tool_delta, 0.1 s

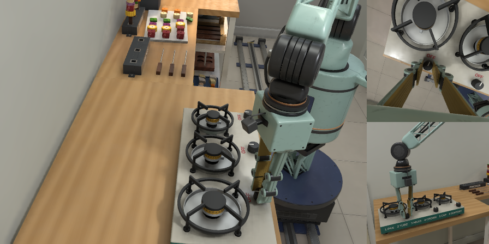R 233 650 643, 0 100 -1, -19 1 98, 29. Base. Camera 743, 4 59 81, 100 -7 0

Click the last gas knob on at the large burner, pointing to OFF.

R500500513499500500492 B500500500
